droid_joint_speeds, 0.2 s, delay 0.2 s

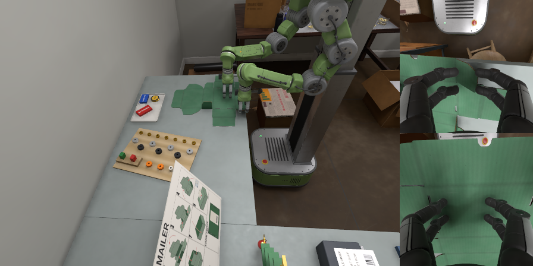R joints -26 -16 49 65 138 121 75, 424 -25 16, 1 0 -100, 1 100 0, 69, tips 18 -43 145, 18 43 145, -18 43 145, -18 -44 145. L joints -5 -34 40 100 140 132 49, 341 141 38, 1 -14 -99, 0 99 -14, 26, tips 18 22 131, 18 -21 131, -18 -21 131, -18 25 132. Torso joints 714. Base. Camera 451 1084 852, 11 -67 -73, -99 -7 -8

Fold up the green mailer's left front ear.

[0.00, 0.02, -0.04, -0.01, 0.03, -0.06, 0.04, 0.43, 0.000, 0.000, 0.000, 0.000, 0.000, 0.000, 0.000, 0.000, 0.000, 0.000, 0.000, 0.000, -0.28, 0.04, 0.03, -0.02, -0.02, 0.02, 0.27, 0.79, 0.000, 0.000, 0.000, 0.000, 0.000, 0.000, 0.000, 0.000, 0.000, 0.000, -0.005, -0.002, 0.015, 0.000, 0.000, 0.00]
